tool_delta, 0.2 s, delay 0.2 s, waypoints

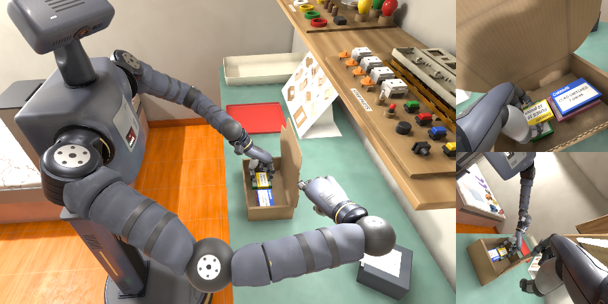R 189 594 458, 1 81 58, -53 -49 69, 32, tips 15 14 125, 15 80 126, 6 44 74, -10 40 66, -22 39 59. L 94 775 692, 1 97 -25, -100 0 -4, 22, tips 16 -21 124, 15 -71 125, 6 -45 63, -10 -43 56, -22 -42 51. Base. Camera 1664, -3 68 74, 100 4 0

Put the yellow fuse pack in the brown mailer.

R500500500500500500499t500501500i500500500m500500499r501500500l501500499 L500500500500500499501t500502500i500498500m500500500r500501500l501501501 B500500500
